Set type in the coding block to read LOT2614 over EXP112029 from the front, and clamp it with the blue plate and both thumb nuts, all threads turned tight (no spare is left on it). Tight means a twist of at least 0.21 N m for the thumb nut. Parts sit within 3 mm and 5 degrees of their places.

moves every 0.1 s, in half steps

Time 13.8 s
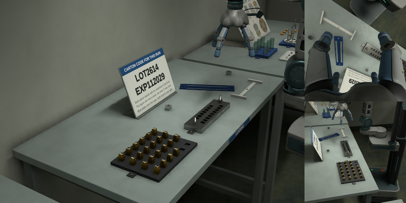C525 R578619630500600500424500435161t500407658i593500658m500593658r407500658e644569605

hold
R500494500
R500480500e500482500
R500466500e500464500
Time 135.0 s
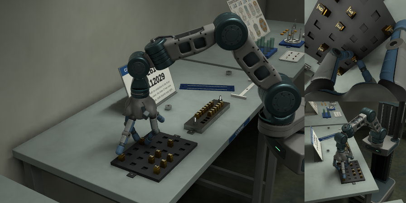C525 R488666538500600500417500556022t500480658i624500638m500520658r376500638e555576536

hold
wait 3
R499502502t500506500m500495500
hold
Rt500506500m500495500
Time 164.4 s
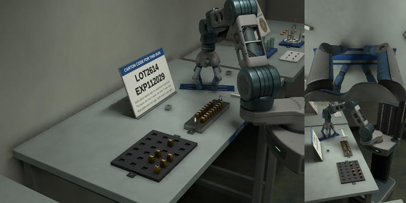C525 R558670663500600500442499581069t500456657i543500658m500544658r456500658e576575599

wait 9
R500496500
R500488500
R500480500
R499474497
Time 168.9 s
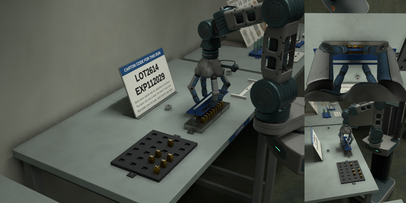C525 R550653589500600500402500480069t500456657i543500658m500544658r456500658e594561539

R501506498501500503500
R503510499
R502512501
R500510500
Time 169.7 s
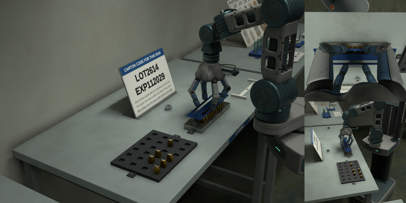C525 R550657589499600500402499480069t500456657i543500658m500544658r456500658e593561539

R500506500
hold
hold
hold
R500504500
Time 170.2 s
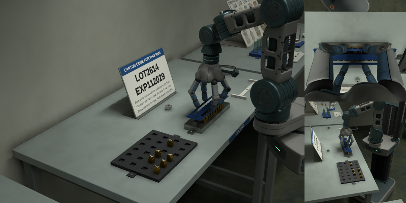C525 R550658589499600500402499480069t500456657i543500658m500544658r456500658e593561540

R497506501
R497508501
R499508502
hold
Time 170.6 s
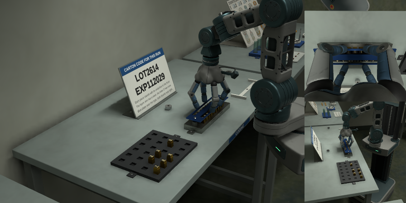C525 R550659589499600500402499480069t500456657i543500658m500544658r456500658e592561540

R500504500
hold
R501502498
hold
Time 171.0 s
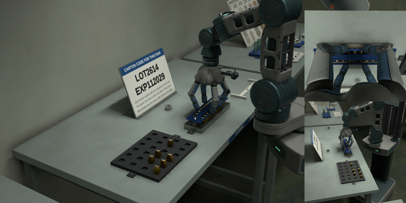C525 R550660589499600500402499480069t500456657i543500658m500544658r456500658e592561541

R503502499
R503500499
R503500499
R500500500
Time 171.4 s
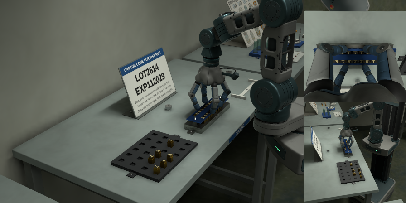C525 R550660589499600500402499480069t500456657i543500658m500544658r456500658e593561540

R500502500
hold
R500500500
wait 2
R500502500
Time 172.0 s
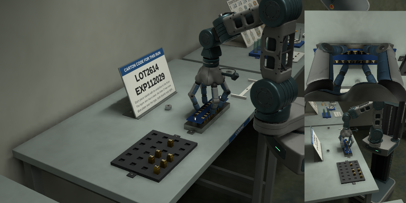C525 R550661589499600500402499480069t500456657i543500658m500544658r456500658e592561541

R500504500i453500476m500452476r548500476
Rt500524491i464500484m500463484r537500484
R500502500t500507498i488500496m500487496r513500496
R500500500t500494500i506500499m500505499r495500499
R500496500t500492500i509500499m500508499r492500499
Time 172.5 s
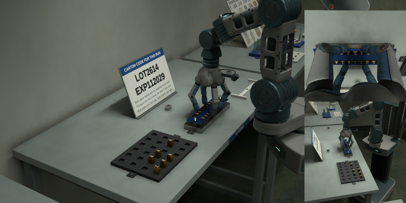C525 R550661589499600500402499480070t500456657i544500657m500545658r455500658e592561541

R500492500t500490500i510500500m500509499r491500499
R500488500t500495500i506500500m500506500r494500500
R499482502t500499500m500502500r498500500
R502476505t500506500i494500500m500494500r506500500
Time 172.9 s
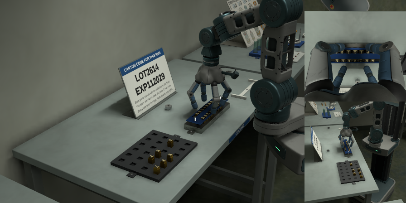C525 R550659589499600500402499480086t500448657i552500657m500552657r448500657e593561540

R509470522500506500500t500512500i488500500m500488500r512500500
R515466546500512500500t500512500m500488500
R525478575500518500500t500512500i488500500m500488500r511500500
R534494593498522499500t500512500i489500500m500488500r511500500
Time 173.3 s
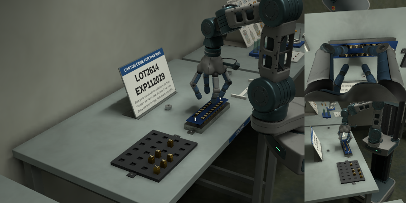C525 R553653598499600501401499487061t500460657i541500657m500541657r459500657e592561542

R537502601498524499500t500510500i489500500m500489500r511500500
R536502603501526498500t500507498i490500497m500489497r511500497
R538500604503526499500t500503500i497500500m500497500r503500500
R538500604502524501500t500507498i490500497m500490497r510500497
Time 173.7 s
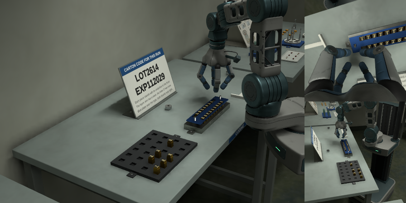C525 R561653620500600500400500506040t500471656i530500656m500529656r470500656e586562557

R538502604500524500500t500515494i478500491m500478490r522500491e485514580
R536502603500526500500t500501500i498500500m500497500r502500500e488518583
R537502601501526498500t500494502i506500503m500507503r493500503e490518582
R536500603503524499500i513500506r487500506e495518587
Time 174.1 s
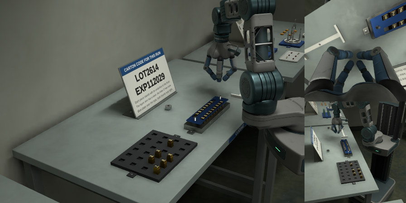C525 R569653642500600499403500524027t500475655i522500654m500521654r478500654e583565575

R536502603502524501500t500495502
R536502603502526501500
R537502601502526501500
R536502603503524499500
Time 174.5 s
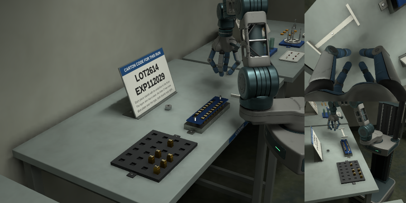C525 R576653663500600500409500542040t500470657i529500657m500529657r471500657e584570594

R536502603501524498500
R536502603500524500500
R537510601502524501500
R537518596502522501500
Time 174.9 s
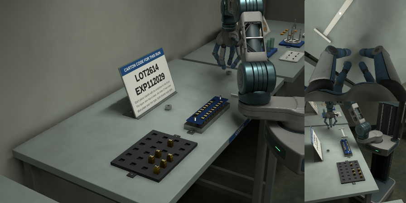C525 R584654685500600499418501557040t500470657i529500658m500529657r471500657e586576615

R530526584502514501500
R524532568
R515526546
R510518525
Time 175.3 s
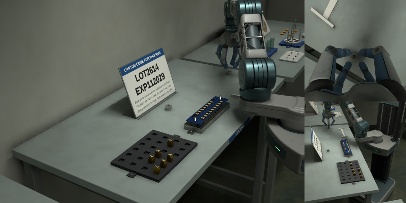C525 R589660700500600499422500562040t500470657i529500658m500529657r471500657e590584629

R504508511
hold
hold
hold
hold
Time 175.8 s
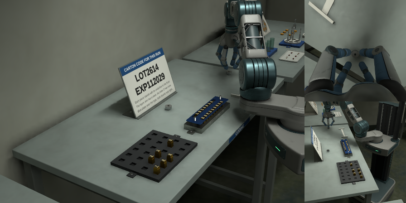C525 R590661701500600500422500562040t500470657i529500658m500529657r471500657e590584630

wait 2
R500510500
R500520500
R499530502
R499532502e496520503
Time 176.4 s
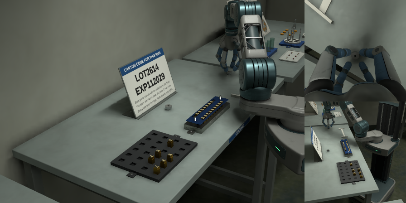C525 R590665702500600500422500562040t500470657i529500658m500529657r471500657e590586631

R500530500e497516501
R501524498
R502512501
hold
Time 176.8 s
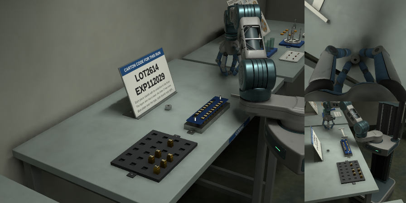C525 R590670702500600500422500562040t500470657i529500658m500529657r471500657e590588631

hold
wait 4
Rt500505500i495500500m500496500r505500500
hold
Rt500505500i495500500m500496500r505500500
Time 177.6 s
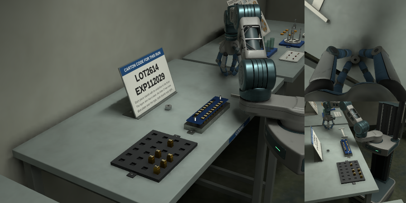C525 R590670702500600500422500562034t500474657i527500658m500527657r474500658e590588631

Rt500505500i495500500m500496500r505500500
Rt500505500i495500500m500496500r505500500
Rt500505500i495500500m500496500r505500500
Rt500505500i495500500m500496500r505500500
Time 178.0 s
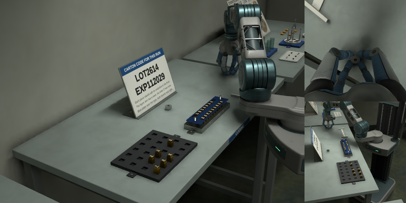C525 R590670702500600500422500562025t500479658i522500658m500523657r478500658e590588631

Rt500500499i499500500m500496500r501500500
Rt500506497i490500495m500491496r510500495
Rt500517490i474500484m500475485r526500484
Rt500527484i461500472m500462473r539500472
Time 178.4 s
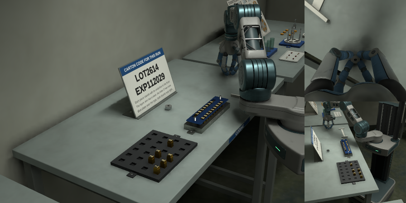C525 R590670702500600500422500562021t500481657i520500657m500520657r480500657e590588631

Rt500528482i459500468m500460470r542500468
Ri459500469r541500469
hold
hold
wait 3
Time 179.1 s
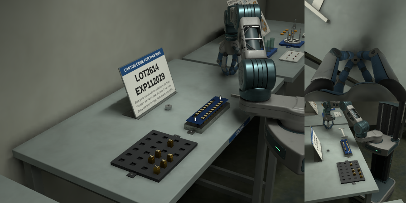C525 R590670702500600500422500562019t500482656i519500657m500520657r481500657e590588631

R500494500
R500486500
R498472495
R495458487
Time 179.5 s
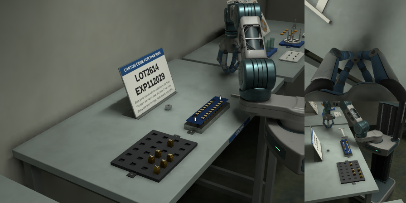C525 R590666701500600500422500562019t500482656i519500657m500520657r481500657e590587631

R491442469
R486432448
R480440428
R473466406498498499500
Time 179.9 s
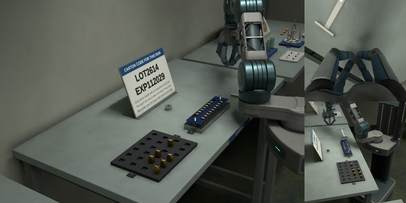C525 R586654689500600501422499562019t500482656i519500657m500520657r481500657e588579620

R470488394498496499500
R469494391
R469494391498496499500
R469496391t500526484
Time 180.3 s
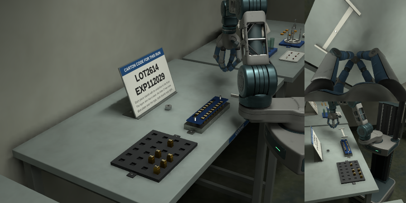C525 R580652666500600500420500560019t500482656i519500657m500520657r481500657e585570598

R469496391498496499500
R469494391
R469494391498498499500
R469496391498496499500
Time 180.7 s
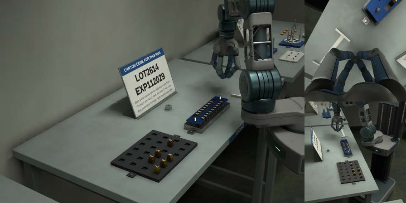C525 R573652643500600501419500558019t500482656i519500657m500520657r481500657e584565577

R469496391
R469494391
R470494398499498502500
R476496410499496502500
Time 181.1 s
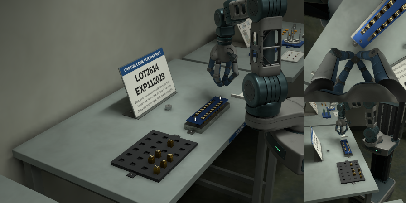C525 R567651620500600501417499556019t500482656i519500657m500520657r481500657e587562557

R481498430498496499500
R486498455
R491498478
R497500492
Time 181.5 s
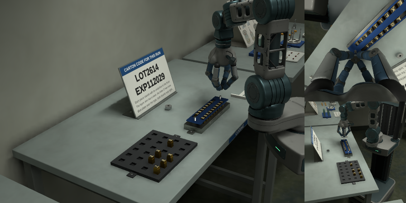C525 R565650612500600500417500555019t500482656i519500657m500520657r481500657e589561548

hold
hold
hold
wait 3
R500506500
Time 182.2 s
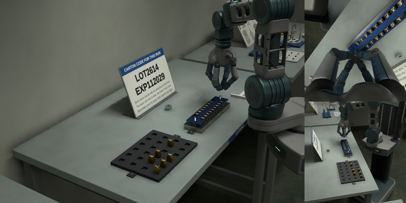C525 R565650612500600500417500555019t500482656i519500657m500520657r481500657e589561548

R500514500
R500520500m500460469
R500522500
R500520500
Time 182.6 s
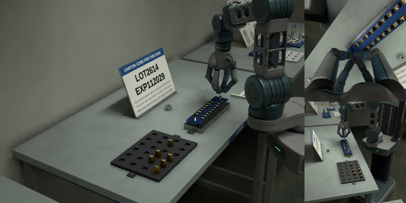C525 R565654612500600500417500555019t500482656i519500657m500520656r481500657e589561549

R500516500
R500510500
R500508500
R500506500
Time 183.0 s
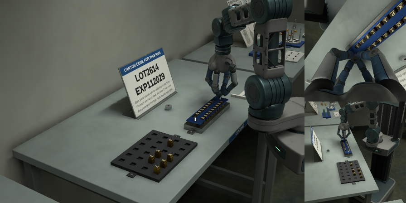C525 R565657612500600500417500555019t500482656i519500657m500520656r481500657e588562551

R500506500
R500504500
R500504500
hold
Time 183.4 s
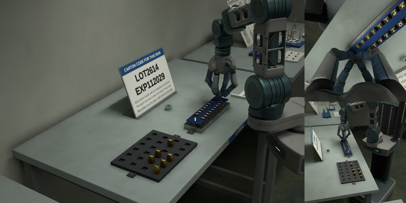C525 R565658612500600500417500555019t500482656i519500657m500520656r481500657e588562551

hold
hold
R500502500
R500506500
R500508500t500525485i460499470r541499468
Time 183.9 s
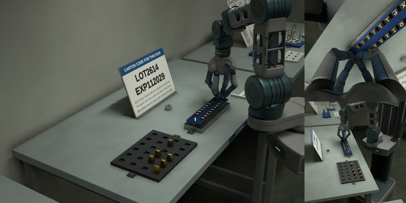C525 R565659612500600500417500555019t500482656i519500657m500520656r481500657e588562551

R500506500500508500500
R500504500500544500500
R500504500500582500500
R500504500500602500500
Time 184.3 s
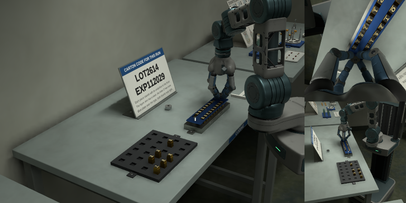C525 R565660611500600500444500583019t500482656i519500657m500519656r481500657e588562551

R500504500500606500500
R500504500500608500500
R500504500499608502500
R500504500499608502500
